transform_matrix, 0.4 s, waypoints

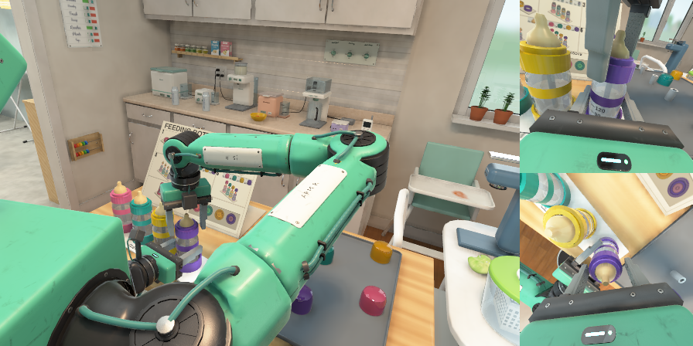R 500 -82 126, 0 0 -100, 58 -82 0, 68. L 504 -83 66, 91 -40 -10, -41 -91 -1, 54. Base. Camera -109 -344 585, 90 13 -42, 17 -98 6
right matrix: 0.818 0.575 -0.001 0.500 0.575 -0.818 0.004 -0.082 0.001 -0.004 -1.000 0.126; gripper: 0.068
left matrix: 0.085 -0.407 0.909 0.504 -0.047 -0.913 -0.404 -0.083 0.995 -0.008 -0.097 0.066; gripper: 0.054
base: 0.000 0.000 0.000

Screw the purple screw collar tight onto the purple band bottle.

right matrix: 0.818 0.575 -0.002 0.500 0.575 -0.818 0.005 -0.082 0.001 -0.005 -1.000 0.126; gripper: 0.027
left matrix: 0.084 -0.407 0.910 0.503 -0.047 -0.914 -0.404 -0.083 0.995 -0.009 -0.096 0.066; gripper: 0.045
